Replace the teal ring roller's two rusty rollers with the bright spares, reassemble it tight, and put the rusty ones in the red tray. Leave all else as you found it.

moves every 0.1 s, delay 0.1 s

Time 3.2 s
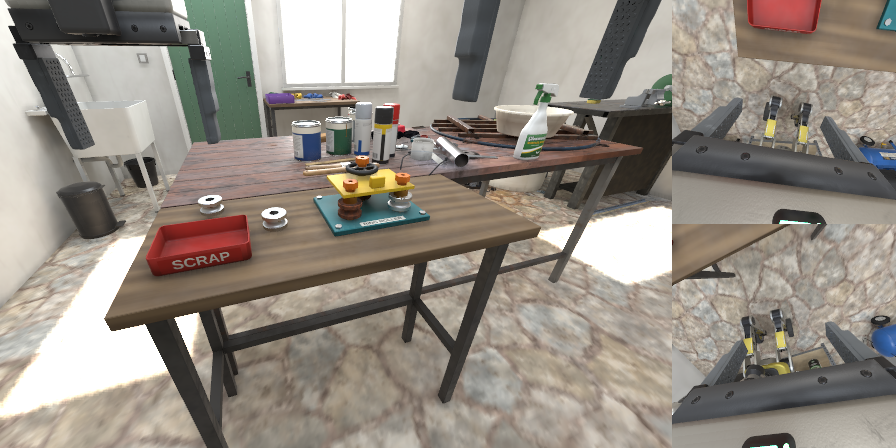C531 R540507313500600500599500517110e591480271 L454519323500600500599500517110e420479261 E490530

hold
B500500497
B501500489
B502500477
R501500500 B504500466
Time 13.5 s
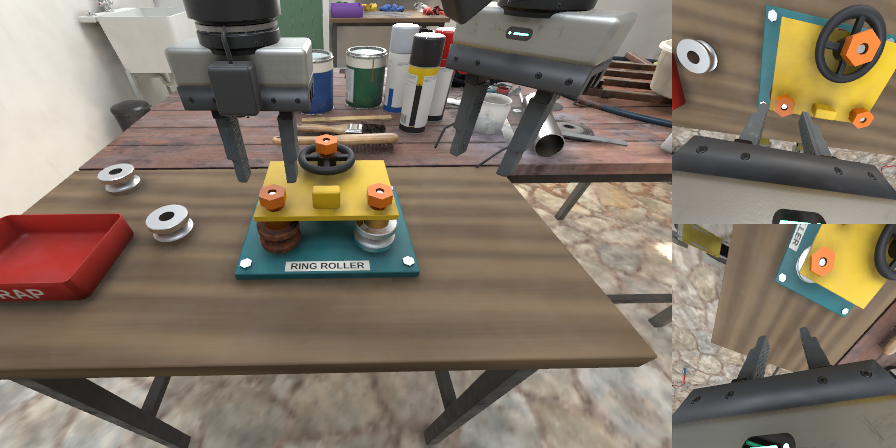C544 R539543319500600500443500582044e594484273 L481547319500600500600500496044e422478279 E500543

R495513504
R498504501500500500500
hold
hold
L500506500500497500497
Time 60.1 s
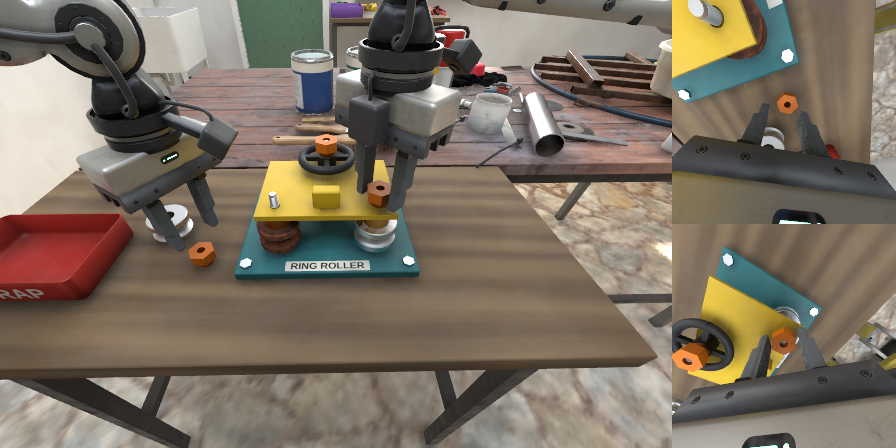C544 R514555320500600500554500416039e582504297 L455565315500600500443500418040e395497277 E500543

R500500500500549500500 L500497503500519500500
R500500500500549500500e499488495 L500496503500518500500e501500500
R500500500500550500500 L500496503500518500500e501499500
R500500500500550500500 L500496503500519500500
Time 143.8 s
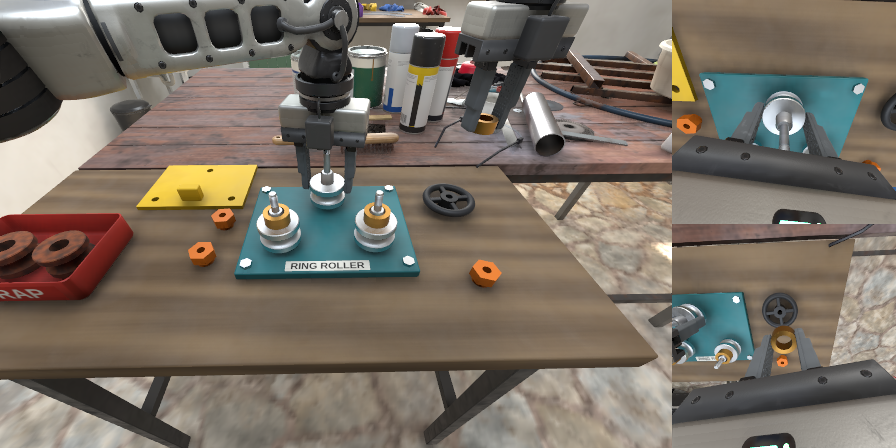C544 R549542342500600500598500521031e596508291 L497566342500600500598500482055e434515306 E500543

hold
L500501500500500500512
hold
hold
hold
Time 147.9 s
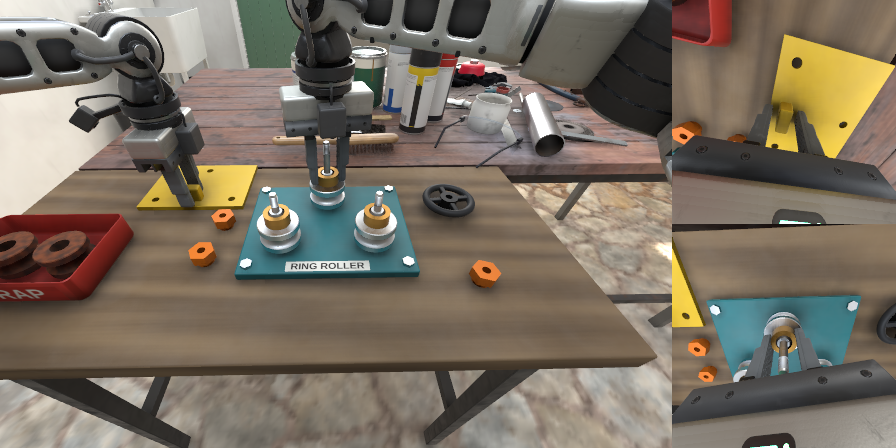C544 R497563342500600500598500521031e559513305 L439574346500600500499500600032e396515288 E500543

L500500500500500500468
hold
hold
hold
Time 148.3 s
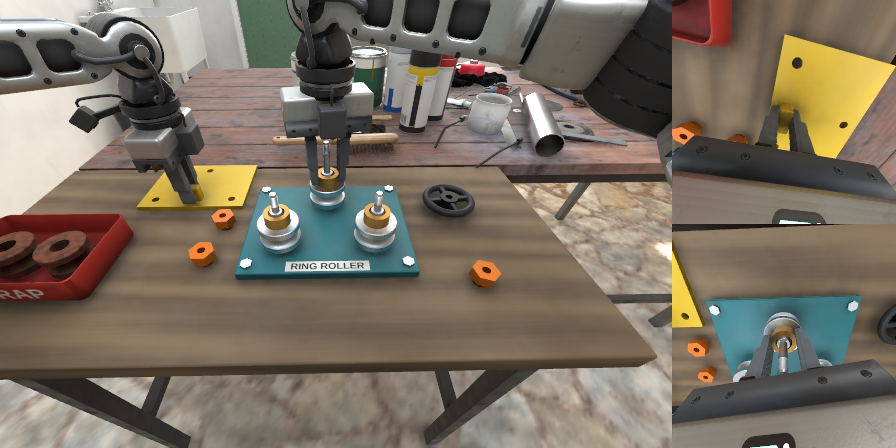C544 R497563342500600500598500521031e559513305 L439574346500600500499500600015e396515288 E500543

L500498500
L500490500
L500479500
L500460498
L499445496
L497436493
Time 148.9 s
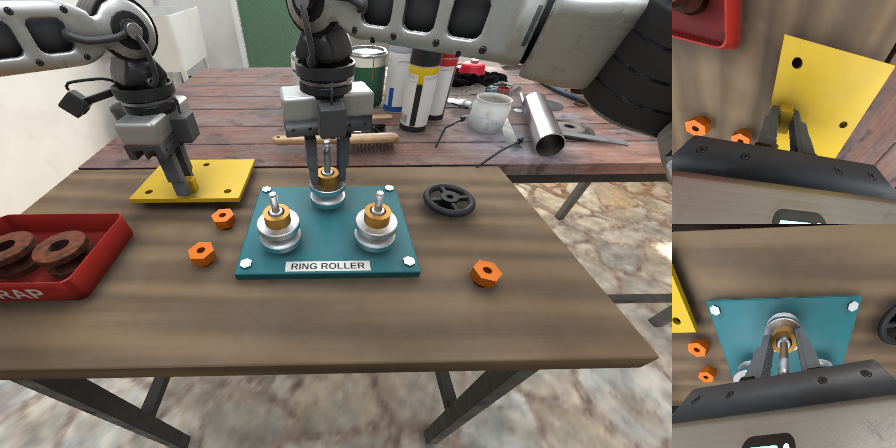C544 R497563342500600500598500521031e559513305 L439564345500600497499503600016e397510287 E500543

L496439491
L497451492e501481490
L498465495e501486492
L499480498e501492496
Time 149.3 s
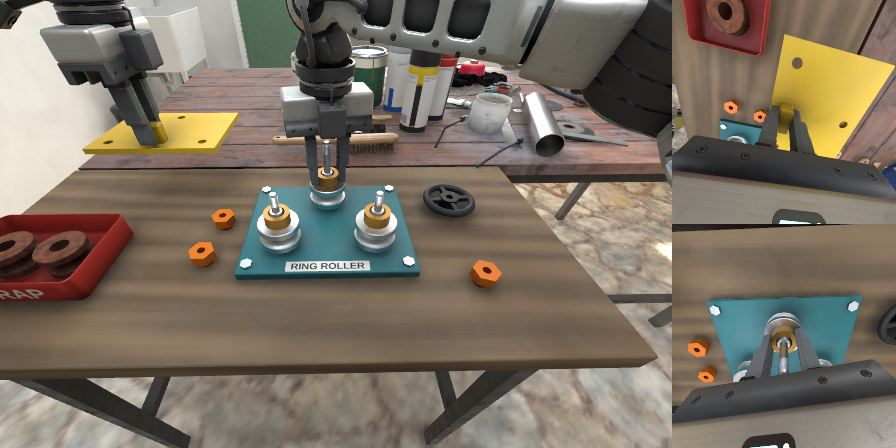C544 R497563342500600500598500521031e559513305 L437543341500600498499502600016e398503284 E500543

Le499497497
L500495500
L501495500
R501500499500500500512 L501495500503500500500
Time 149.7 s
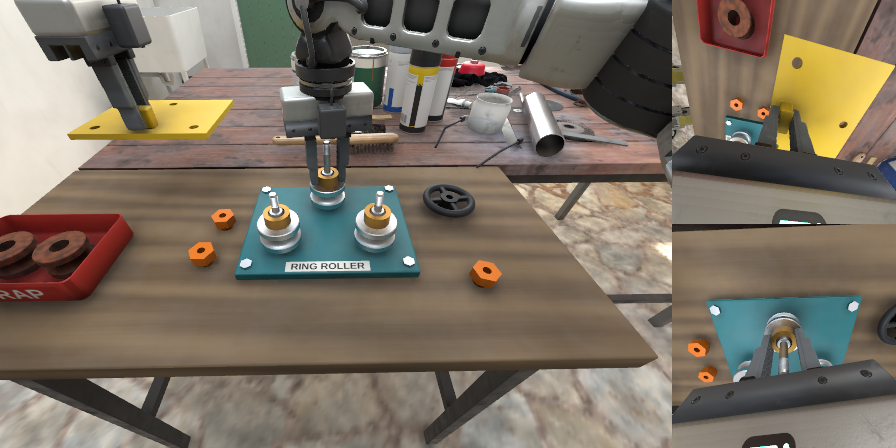C544 R497563342500600500598500521031e559513305 L437540341500600498499502600016e398503283 E500543

hold
L500495500503500500500
hold
L500494500503500500500
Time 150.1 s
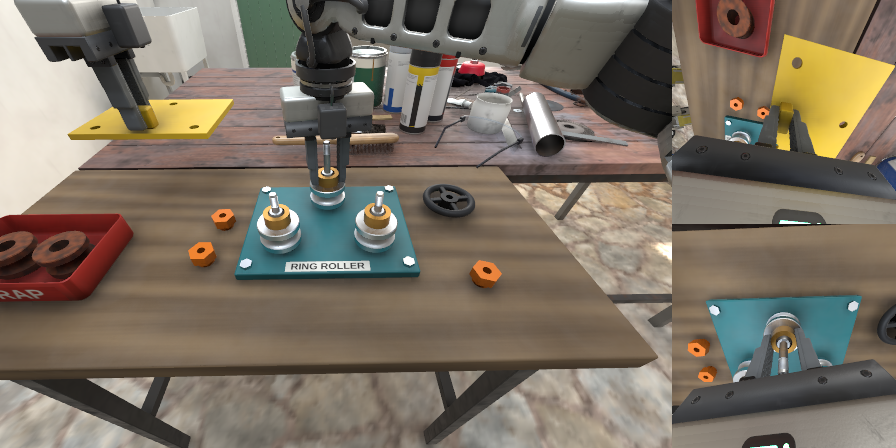C544 R497563342500600500598500521033e560513305 L437540341500600499499501600016e398503283 E500543

hold
R500498499 L501495500
R500489499
R500479499
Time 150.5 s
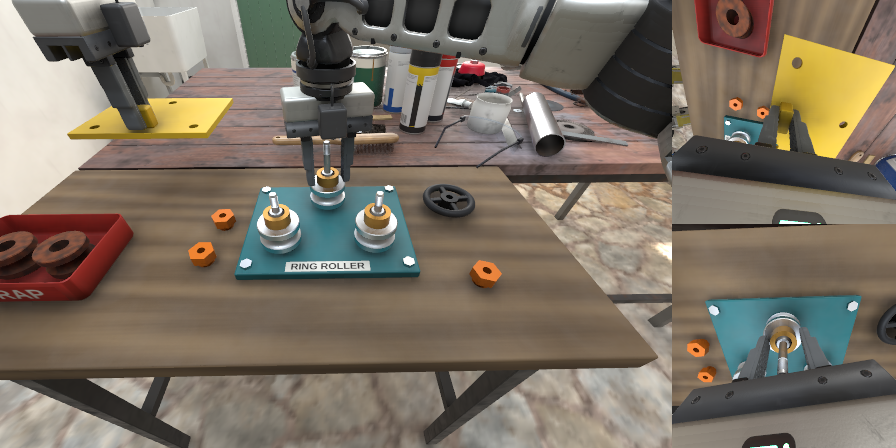C544 R497562342500600500598500521043e559512305 L437540341500600500499500600016e397503283 E500543

R500473500
R500471500
R500470499
R503471499500500500511 L502494499
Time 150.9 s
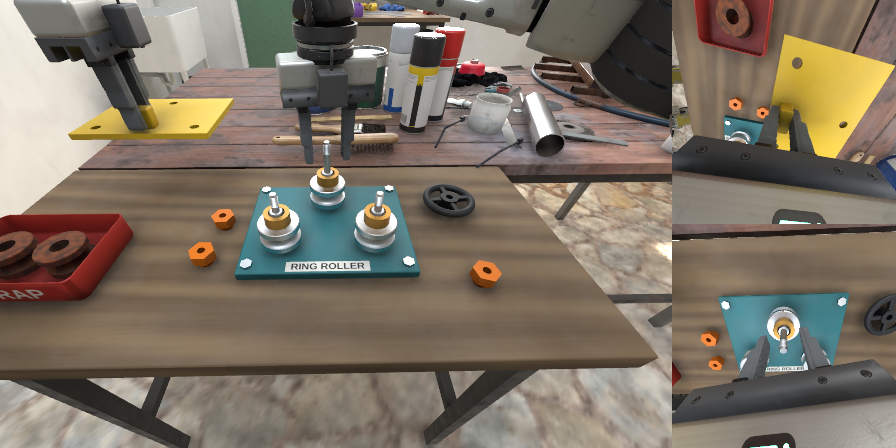C544 R497551342500600500598500521043e557507303 L437540341500600500499500600016e397503283 E500543

R517474500500501500500 L512494496
R533480500500503500519 L525493491
R545493500501503500500e538495494 L538492487
R551506500500503500512e545502493 L544492485
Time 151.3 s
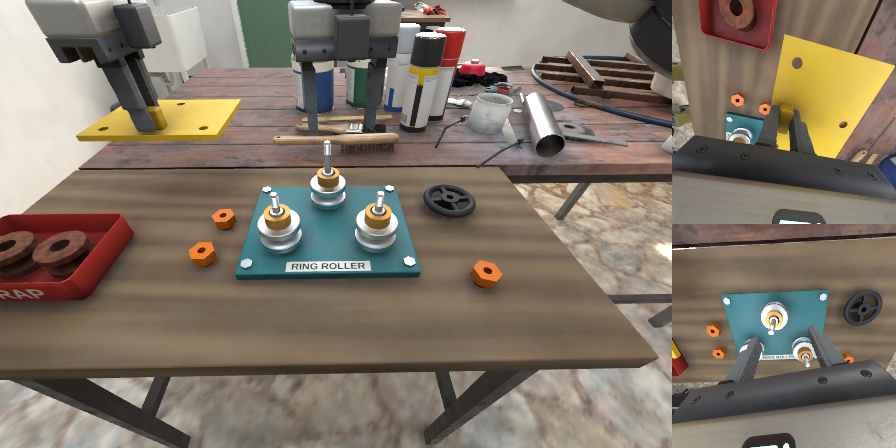C544 R507541342500600500598500519067e567503301 L444540338500600500499500600016e400501285 E500543

R553513500500503500500e546508492 L546493484
R552515500500502500512e544510490 L546493484e521487507
R550519500500502500500 L546492483e523487508
R547524500500503500510 L546492484e525488508
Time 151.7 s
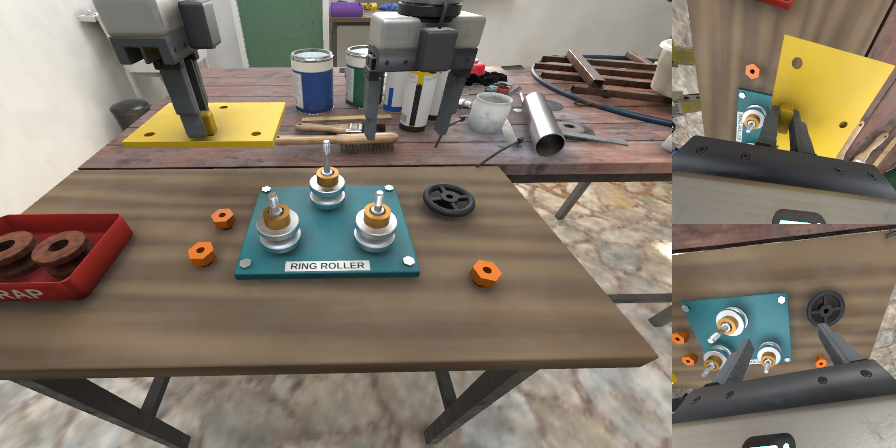C544 R530547342499600500599500515091e587508296 L465539331500600500499500600016e410496289 E500543

R540531500500503499500 L546493484e528488507
R532537500 L546493484e530488506
R519534500500501500500 L545493484e531488505
R509526499 L542495485e530490504
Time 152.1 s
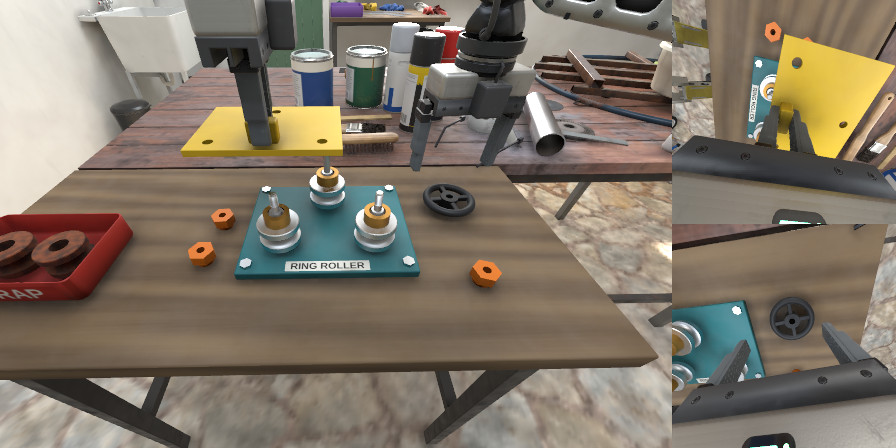C544 R546561342500600500599500512101e598515292 L485537323500600500499500600016e423492292 E500543

R502514499 L531500489e522495504
R500504500 L519505494e513498503
L508503498e506499501
Le501498498
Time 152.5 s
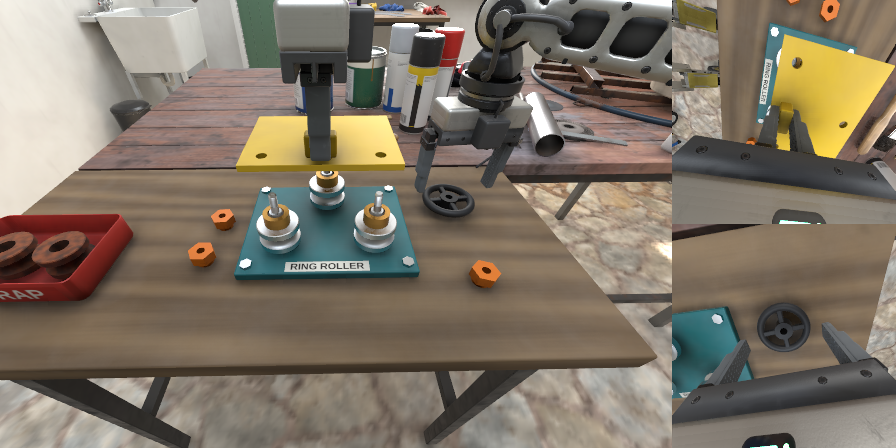C544 R547567342500600500599500511101e599517292 L497540319500600500499500600016e430492294 E500543

hold
hold
hold
hold
R500505499 L499500499
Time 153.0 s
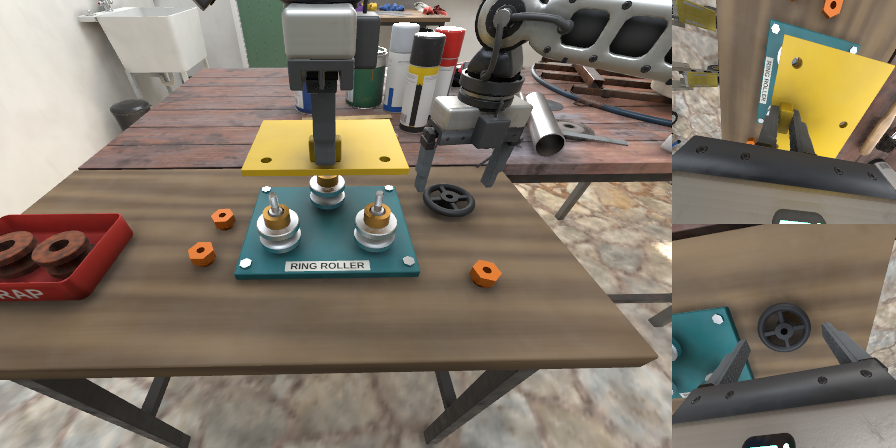C544 R547566342500600500599500511101e599517292 L497540319500600500499500600016e430491294 E500543

R500512499 L499504499
R501519500 L500507500
R501521500 L500508500
R500514499 L500510500e499502501
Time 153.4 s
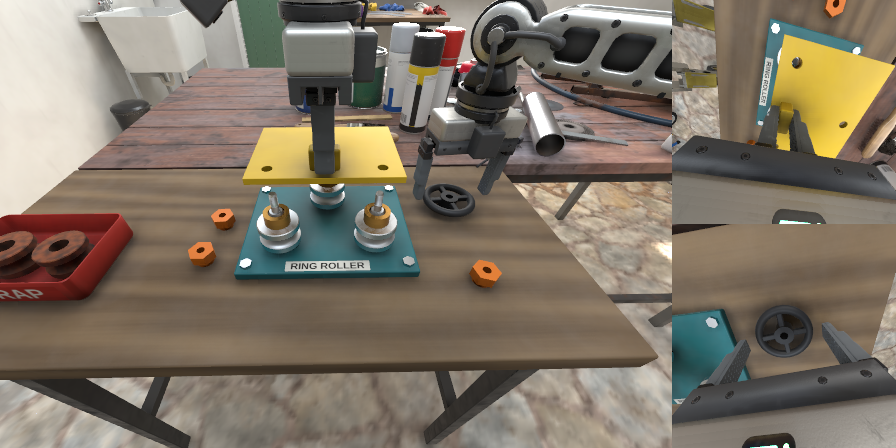C544 R547573343500600500599500511101e599520292 L497544319500600500499500600016e429493295 E500543

R499504499500500500460 L500511501e499502502
R500500500500500500460 L500513500e499503502
R500500500500500500460 L500514500e499504502
R500500500500500500490 L500512500e499504502
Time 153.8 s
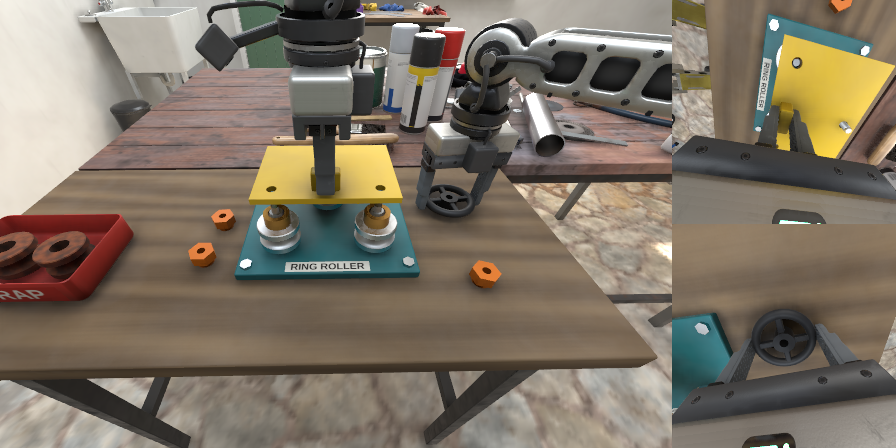C544 R547575342500600500599500511083e599521293 L497552319500600500499500600016e429496297 E500543

R500500499500500500490 L500509500e500502501
R500500499500500500490 L500503500e500499500
Le500498499
hold
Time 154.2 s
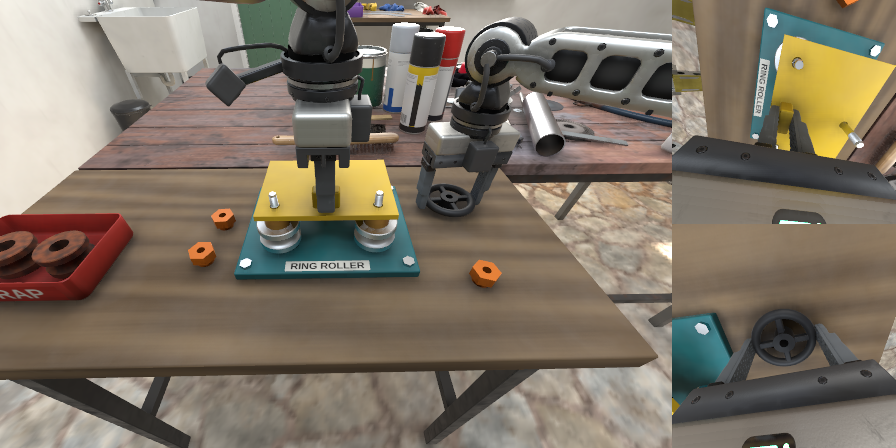C544 R547575342500600500599500511083e599521293 L497556319500600500499500600016e428497297 E500543

R500499500
R500492500
R500482500
R502466500501502500500
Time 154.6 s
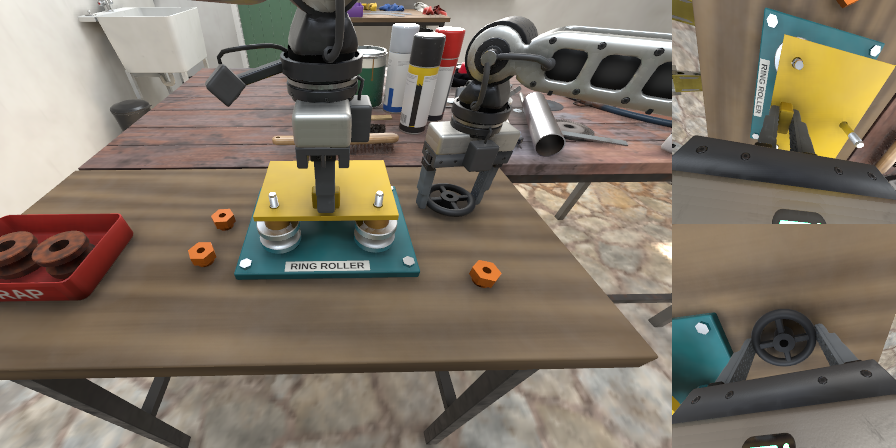C544 R547573342500600500599500511083e599519292 L497556319500600500499500600016e428497297 E500543

R504452500500505500500
R504446500500506500500
R504447499500506500500
R504456499500504500500e493479497
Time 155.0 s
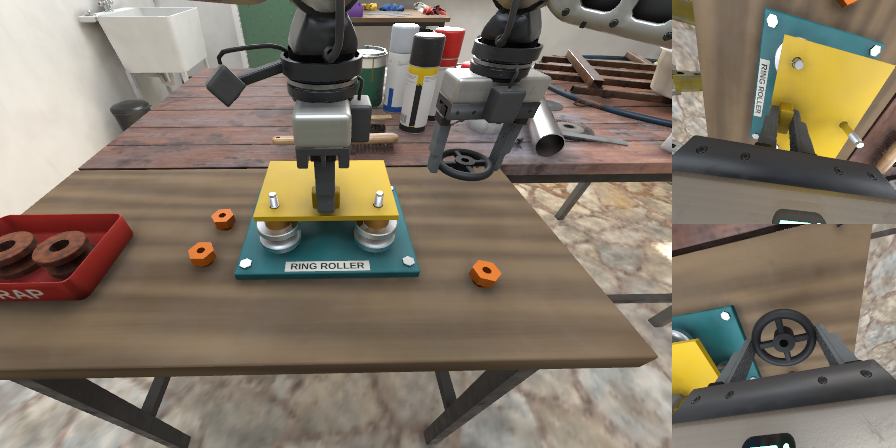C544 R549552343500600500600500504083e597511291 L497556319500600500499500600016e428497297 E500543

R502469500500502500500
R501484500
hold
R500499500
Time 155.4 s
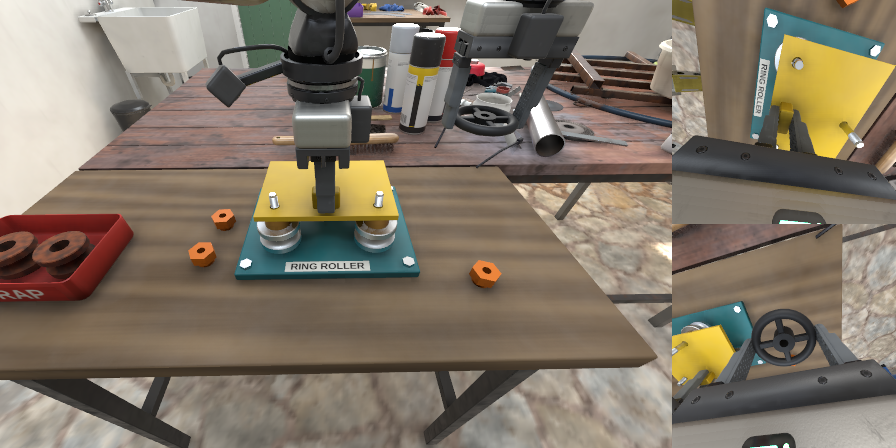C544 R550541342500600500600500501083e596507290 L497556319500600500499500600016e428497297 E500543

hold
L500501500500499500512
R500500499
hold
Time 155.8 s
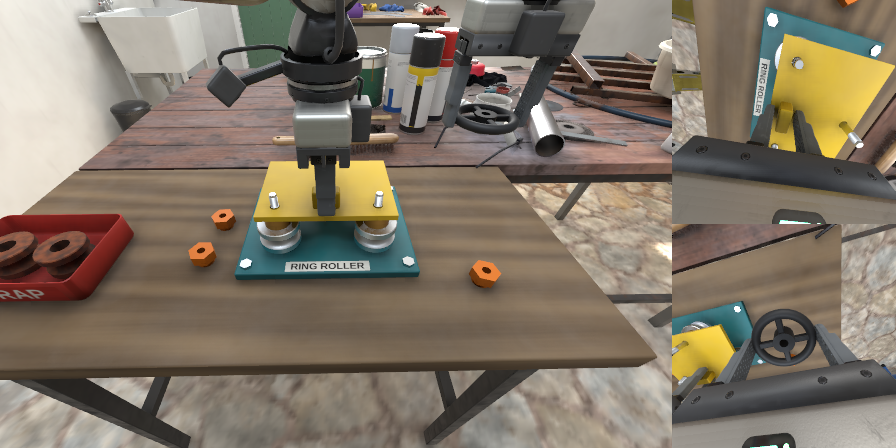C544 R549541343500600500600500501083e596507291 L497556319500600500498500600028e428497297 E500543

hold
L500498499
L500484500e501491495
L498471501500497500503e500486491
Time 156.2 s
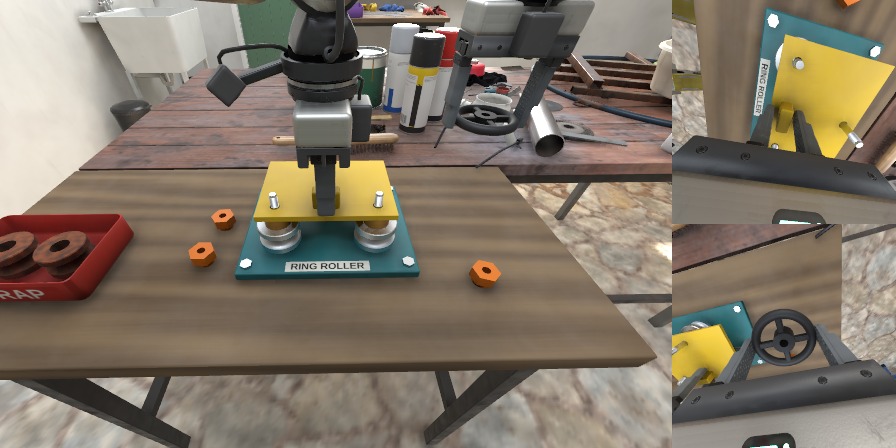C544 R550541342500600500600500501083e596507291 L497554319500600500498500600028e429496296 E500543

L487473503500481500500e493486489
L475481507500463500503e484488487
L467490510500454500500e479491486
L464497511499452500503e477493485
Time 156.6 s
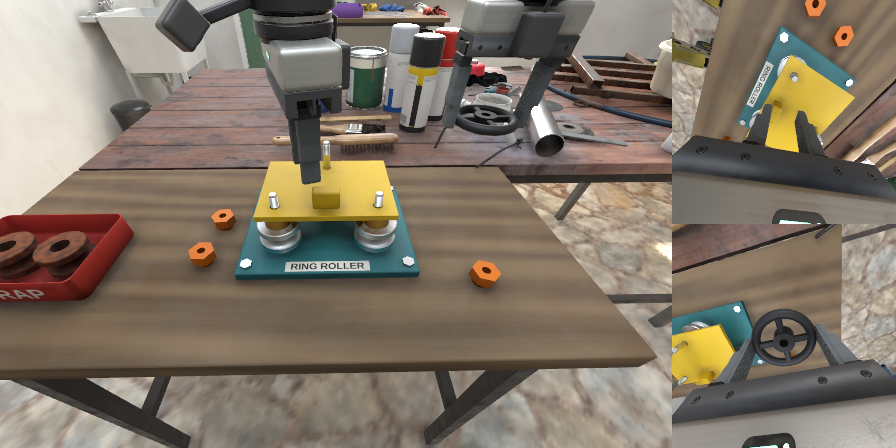C544 R550541342500600500600500501083e596507291 L488545322500600501453500588033e423490291 E500543

L462500511500451500500
L462500511500451500503
L463504511500451500500
L464510511500451500500
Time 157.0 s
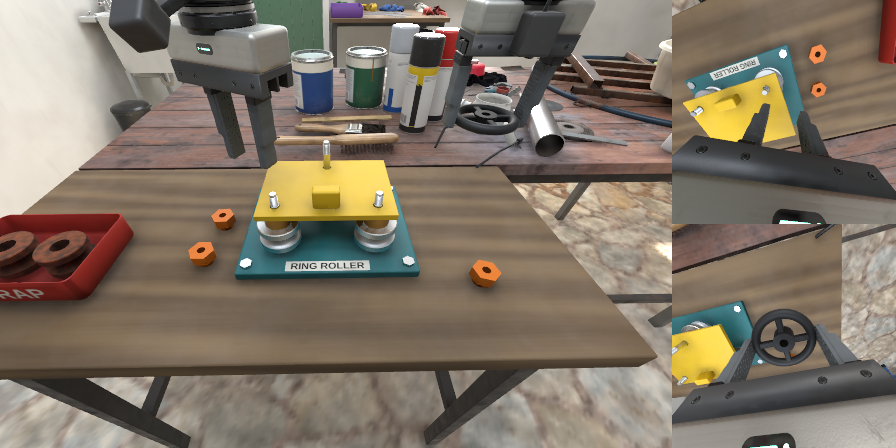C544 R550541342500600500600500501083e596507291 L471545327500600500405500532039e412489285 E500543

L468517509500451501500e486499490
L473524508500452501505e490500492
L480531506500455500500e491506498
L486535504500460500500e490513504
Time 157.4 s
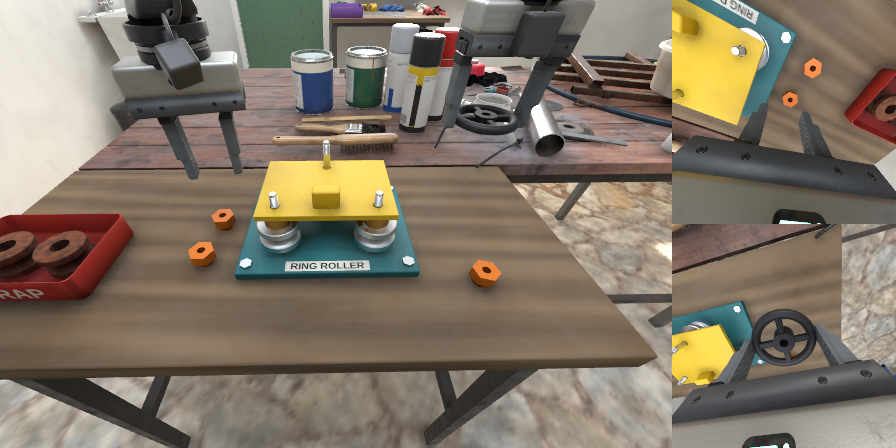C544 R550541342500600500600500501083e596507291 L459555331500600500408500461044e407490282 E500543

L493531502500476500500e493514507
L497525501e495513507
L499514500e497509505
L500504500
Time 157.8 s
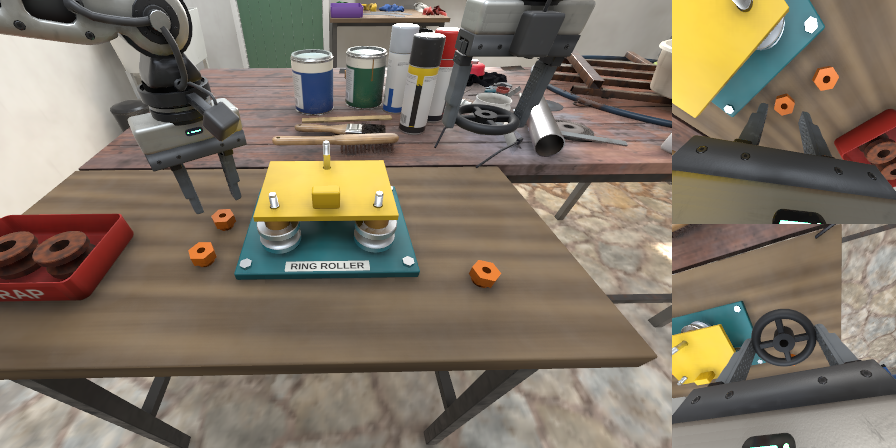C544 R549541342500600500600500501083e596507291 L457567331500600500418500442044e404496284 E500543

hold
hold
L500505500
L500512500
L500519500
